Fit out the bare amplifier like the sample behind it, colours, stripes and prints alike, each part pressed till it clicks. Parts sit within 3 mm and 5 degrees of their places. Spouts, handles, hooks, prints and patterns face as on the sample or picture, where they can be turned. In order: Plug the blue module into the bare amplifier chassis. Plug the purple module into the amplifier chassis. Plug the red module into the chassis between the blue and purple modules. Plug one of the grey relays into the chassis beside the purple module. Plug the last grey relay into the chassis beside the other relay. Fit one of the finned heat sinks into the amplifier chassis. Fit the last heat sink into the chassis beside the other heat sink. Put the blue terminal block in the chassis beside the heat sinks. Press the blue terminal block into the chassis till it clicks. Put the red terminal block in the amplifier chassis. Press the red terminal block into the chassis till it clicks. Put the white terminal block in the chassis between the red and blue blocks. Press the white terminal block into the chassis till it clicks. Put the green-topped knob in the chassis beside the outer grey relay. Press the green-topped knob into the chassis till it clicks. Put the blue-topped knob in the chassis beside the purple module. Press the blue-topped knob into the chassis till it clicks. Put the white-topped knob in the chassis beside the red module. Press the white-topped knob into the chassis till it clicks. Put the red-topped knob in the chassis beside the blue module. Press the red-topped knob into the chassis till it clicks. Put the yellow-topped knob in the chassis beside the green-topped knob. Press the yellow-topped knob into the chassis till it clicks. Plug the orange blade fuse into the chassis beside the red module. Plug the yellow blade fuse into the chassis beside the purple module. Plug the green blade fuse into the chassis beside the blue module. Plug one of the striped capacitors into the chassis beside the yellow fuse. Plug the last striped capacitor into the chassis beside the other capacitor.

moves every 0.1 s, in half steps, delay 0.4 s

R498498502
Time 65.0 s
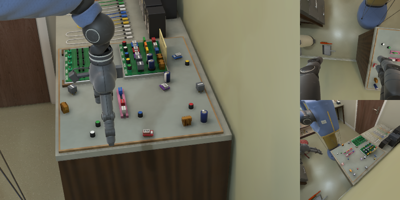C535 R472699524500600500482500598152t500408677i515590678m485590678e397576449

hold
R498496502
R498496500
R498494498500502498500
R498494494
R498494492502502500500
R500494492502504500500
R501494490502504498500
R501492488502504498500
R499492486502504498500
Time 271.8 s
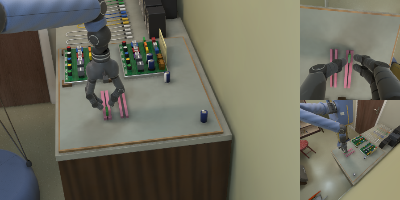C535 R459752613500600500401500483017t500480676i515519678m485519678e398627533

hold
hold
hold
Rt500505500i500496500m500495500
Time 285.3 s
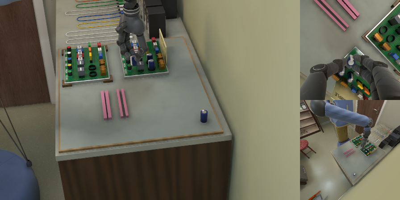C535 R479742675500600500426500567013t500481677i515517679m485517677e428622586

R398510527502528504500e506520500
R425524522502522502500e510526505
R453530514500514502500e512530505
R478524507e508522500
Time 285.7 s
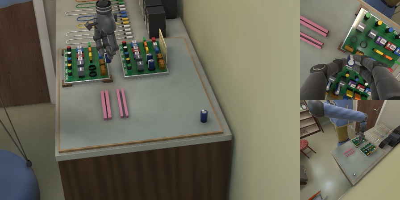C535 R453742682500600501446499584013t500481677i515517679m485516677e427622582

R492514504t500509497i500490497m500495499e504516496
Rt500508497i500491497m500496499e502510496
hold
hold
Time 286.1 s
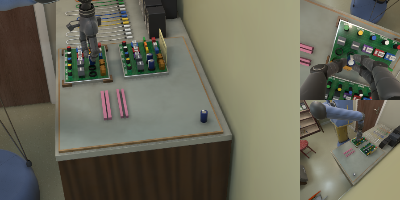C535 R439748685500600501459499591013t500481677i515517679m485516677e429626583

hold
R500498500502508502500
R500500500504512502500
R500504500502508502500
R498508502
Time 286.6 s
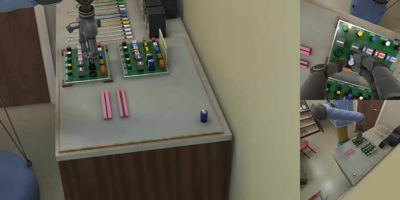C535 R439749685499600502459498591013t500481677i515517679m485517678e429628583

R498508502
R498506502
hold
R498502502m500495498
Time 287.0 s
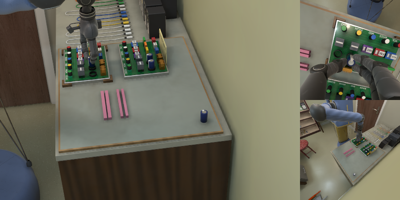C535 R439749685498600503464496593013t500481677i515517679m485517678e429630581

Rt500510497i500489496m500494498
Rt500511496m500493498
Rt500514495i500486495m500491497
R498508502t500524489i500478491m500483493
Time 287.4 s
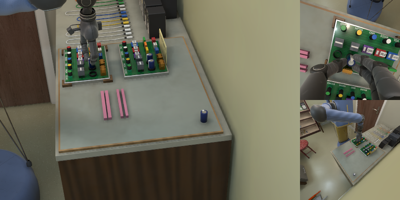C535 R439751685497600503464496593013t500481676i515517679m485517678e430631581

R498514500t500532483i500472487m500476489
R500518500i500471486e502510500
R500522502
R498526502t500532483i500472487
R498526502
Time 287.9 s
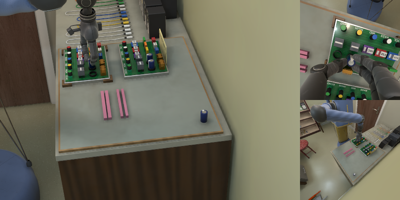C535 R439752685497600503464496593011t500482676i515517678m485516677e430631581

R498524502
R498522502
R498512502
R498502502
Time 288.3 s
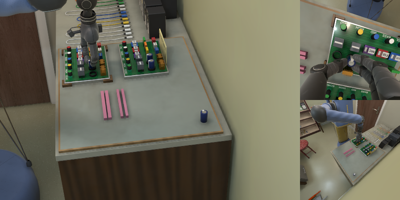C535 R439753685498600503464496593010t500483675i515516678m485516677e430632581

R498498502
R498496502
hold
Rt500529484i500474488m500478490
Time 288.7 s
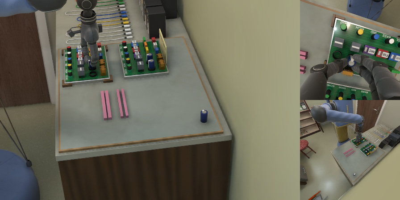C535 R439753685497600503464496593010t500483675i515516678m485516677e430632581

Rt500524489i500478491m500482493
Rt500522490i500480492m500484494
Rt500517493i500484494m500488495
Rt500506497i500494498m500495498
Rt500499500i500501500m500501500
Rt500498500i500502500m500502500
Rt500498500i500503500m500503500
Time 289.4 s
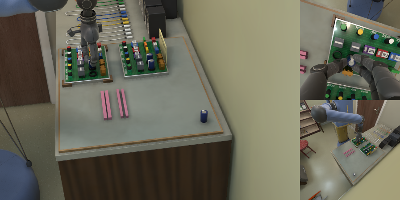C535 R439753685497600503464496593013t500482676i515517679m485516677e430632581

Rt500497500i500504500m500504500
Rt500492500i500509499m500508500
Rt500493500m500508500
Ri500504499m500505500
Ri500501500
R498496502
R498488502
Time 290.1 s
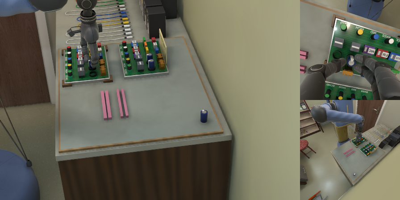C535 R439753685497600503464496593026t500475676i515524678m485523678e430632581

R498478500
R504470496500502500500
R515468491500508500500
R538480472500516500500e487492471
R563492451500526500500e484502459
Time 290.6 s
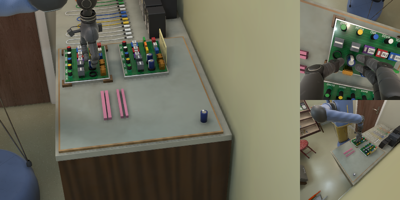C535 R439752685497600503464496593032t500472676i515527678m485526678e430631581

R579498436500534500500e483512451
R590498429500538498500e483514451
R594498427500538498500e482500461
R594498429498540498500e483480477
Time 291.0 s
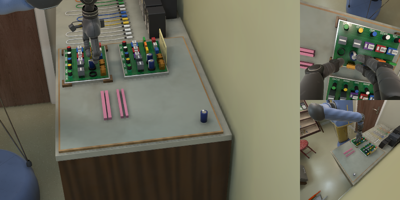C535 R444747682498600504470496595032t500472676i515527678m485526678e427628577

R594496429498540498500e487488481
R594496429498540498500e491508478
R594498425498540496500e495518480
R596498427498538496500e501518490
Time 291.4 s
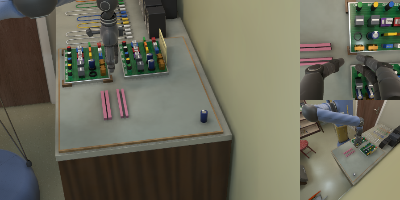C535 R463747666498600505498495600032t500472676i515527678m485526678e423629567

R594498429500538498500e504518496
R594498429500540498500e508520502
R596498427498540496500e512522509
R596498429496540496500e517526519
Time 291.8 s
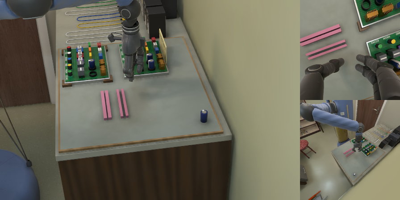C535 R485747649500600504528496596032t500472676i515527678m485526678e421629563

R594496429498540496500e521524527
R594498429498540498500
R596496429498540498500
R594498433498538496500
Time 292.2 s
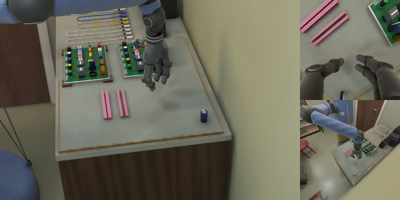C535 R507747633502600504556495583032t500472676i515527678m485526678e422632563

R583506438496534496500
R571512448496530496500
R546512468498520498500
R523506485498510498500
